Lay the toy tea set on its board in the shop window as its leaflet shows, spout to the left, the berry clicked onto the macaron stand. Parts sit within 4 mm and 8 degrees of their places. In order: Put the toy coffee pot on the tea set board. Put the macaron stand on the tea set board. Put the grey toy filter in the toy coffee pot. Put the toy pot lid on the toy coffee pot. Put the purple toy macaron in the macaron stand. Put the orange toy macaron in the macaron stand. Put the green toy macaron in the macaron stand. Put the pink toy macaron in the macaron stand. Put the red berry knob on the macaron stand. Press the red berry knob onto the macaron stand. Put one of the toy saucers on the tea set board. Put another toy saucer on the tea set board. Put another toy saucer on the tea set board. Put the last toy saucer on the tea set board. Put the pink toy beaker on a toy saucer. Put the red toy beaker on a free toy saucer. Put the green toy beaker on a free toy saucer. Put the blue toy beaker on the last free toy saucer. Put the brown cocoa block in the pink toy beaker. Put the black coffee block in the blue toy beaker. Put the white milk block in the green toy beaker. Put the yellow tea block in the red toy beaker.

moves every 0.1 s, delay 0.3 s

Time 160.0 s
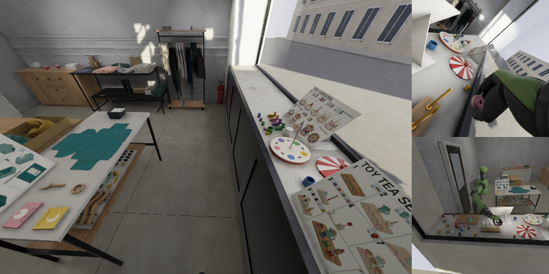C539 R691611276524596518507480598031t515524624i524570625m506570625r490542556e622545210

R499485500e500482499
R499492500e500490499
hold
hold
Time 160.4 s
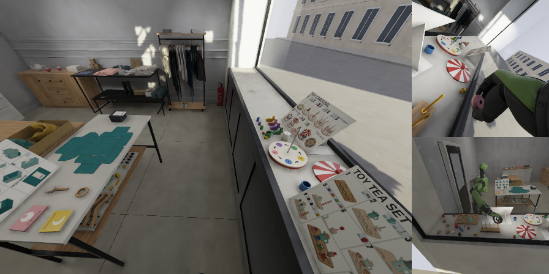C539 R691612276524595517507480598031t515524624i524570625m506570625r490542556e622546210

hold
B496500496
B486500488
B473501477
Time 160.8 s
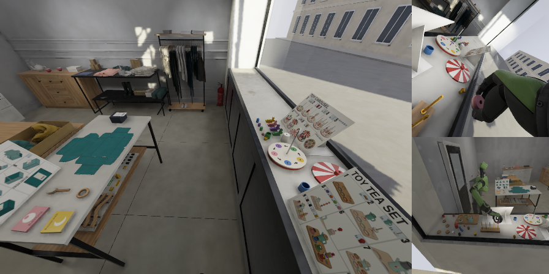C539 R691613276524595517507480598031t515524624i524570625m506570625r490542556e622545210

R499498494 B461501467
B450502459
R499498495 B442502452
R499498498 B436503446
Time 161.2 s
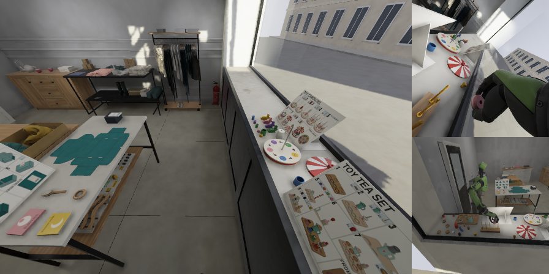C539 R691613276524596517507481598031t515524624i524570625m506570625r490542556e623545212

B434503444
B433503443
B436503445
B441503448
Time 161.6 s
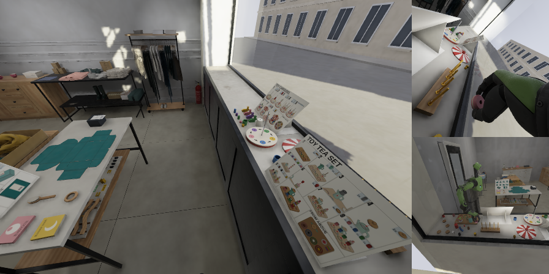C539 R691613276524595517507481598031t515524624i524570625m506570625r490542556e623545216

B448502456
B458502466
B470501475
R500501505 B483501485
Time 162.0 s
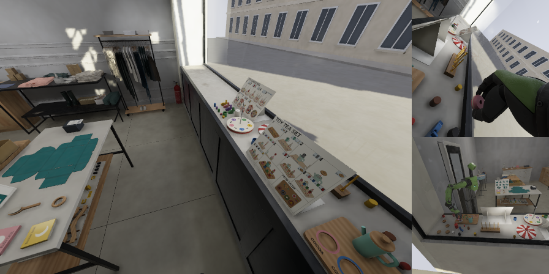C539 R691613276524595518507480598031t515524624i524570625m506570625r490542556e623545216

R500501506 B494501492
B500501484
R500501503499500500500 B501501465
R500501498 B500501447
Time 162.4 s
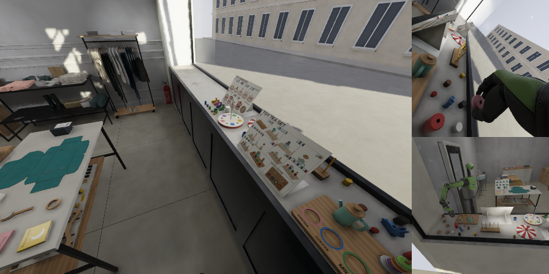C538 R691612276524595518507480598031t515524624i524570625m506570625r490542556e623545212

R501499494 B500501436
Rt502512498m500495499r500501500 B500501435
R500499499 B500501441
B500501455
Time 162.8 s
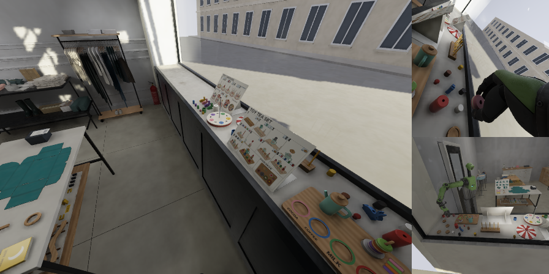C539 R691613276524596517507481598031t515524624i524570625m506570625r490542556e622545213

R499500503 B501501472
R499500503
R499500503t501510498
Rt501508498i499495499m500496499
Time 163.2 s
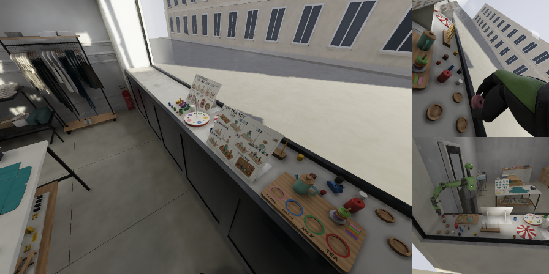C539 R691613276524595517507481598031t516524625i524570625m506570625r490543556e622545210

hold
R499499500
hold
hold
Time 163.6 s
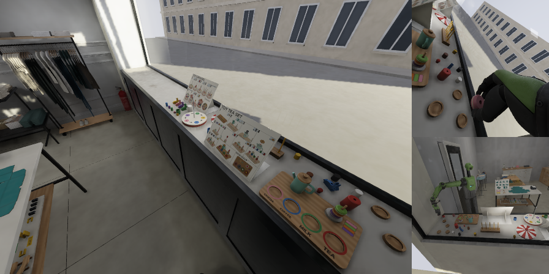C539 R691613276524595517507481598032t516523624i524570625m506570625r490543556e622545210

R497505503502503500500 B500500500
R494511506505506500500
R490517510508509501500
R486520513510511501500
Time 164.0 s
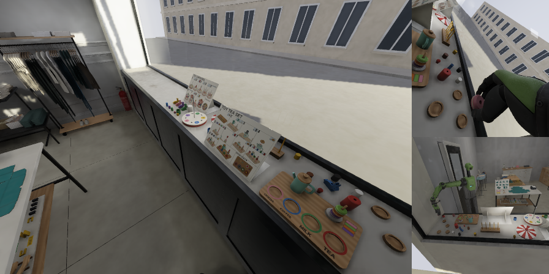C539 R691613276524595517507481598032t516523624i524570625m506570625r490543556e622545210

R481519517511512502500
R477516520512513502500
R476512519512513501500
R477509517511513500500t500510498
